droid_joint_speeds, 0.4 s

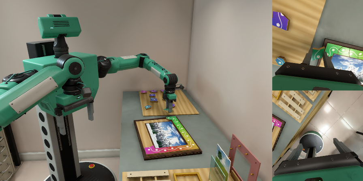R joints 85 49 -58 123 -77 115 -104, 448 -225 293, 0 -1 -100, 0 -100 1, 110. L joints 52 86 -63 114 83 -82 78, 446 491 68, 0 0 -100, 75 -66 0, 38. Torso joints 557. Base. Camera 981 -581 638, -57 75 -35, 80 60 -1

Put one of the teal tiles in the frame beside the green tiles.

[0.00, 0.00, 0.00, 0.01, 0.00, 0.00, 0.00, 0.00, 0.06, -0.25, -0.12, 0.16, -0.16, -0.05, 0.26, 0.74, 0.002, 0.000, 0.000, 0.000]
